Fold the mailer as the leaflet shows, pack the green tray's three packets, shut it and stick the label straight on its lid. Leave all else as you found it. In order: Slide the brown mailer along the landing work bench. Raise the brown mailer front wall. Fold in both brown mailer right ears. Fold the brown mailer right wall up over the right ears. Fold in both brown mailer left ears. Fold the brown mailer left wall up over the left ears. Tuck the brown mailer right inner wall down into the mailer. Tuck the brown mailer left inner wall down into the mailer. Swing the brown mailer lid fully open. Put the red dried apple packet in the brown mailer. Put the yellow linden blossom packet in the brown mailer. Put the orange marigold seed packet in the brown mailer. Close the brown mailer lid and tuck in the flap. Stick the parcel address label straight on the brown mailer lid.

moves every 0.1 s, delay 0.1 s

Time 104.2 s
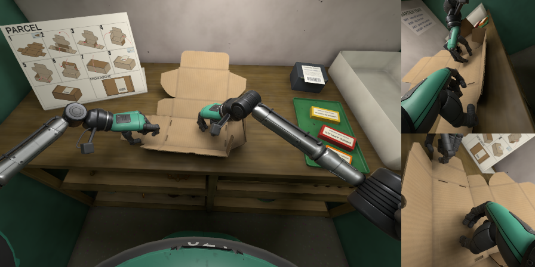C555 R507628347500600500426500567024t515526624i524565625m506566625r490540566l479539560e583580271 L453625335524597508408526471025t517481606i516426608m506456574r490460566l478461560e389574251 E503550

Rt501502501
hold
Rm500501500
L500501502
Ri500499500 L500501503
hold
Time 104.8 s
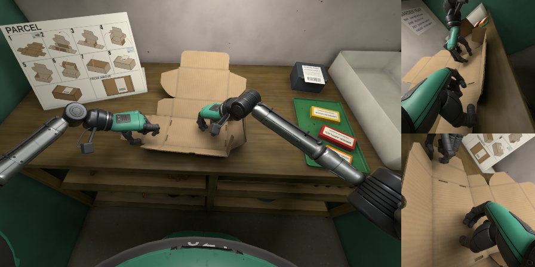C555 R507628347500600500426500567025t515527625i524567625m506567625r490540566l479539560e583580271 L453625335524597508408526471025t517481606i516426608m506456574r490460566l478461560e389574251 E503550

Rt501502500
Rm500499500
hold
L499503499
L498506494
L500510490
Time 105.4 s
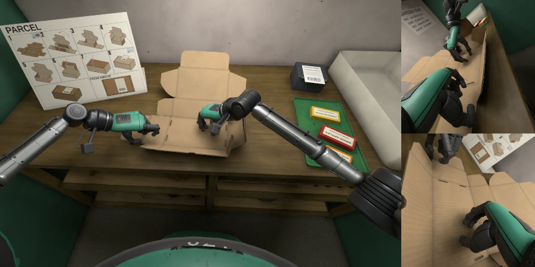C555 R507628346500600500426500567024t515527625i524566625m506566625r490540566l479539560e583580271 L453626335524597508408526471025t517481606i516426608m506456574r490460566l478461560e389574251 E503550

L504511487500501500500
L510509489
L516505494
Rt502502499 L517499502499502501500
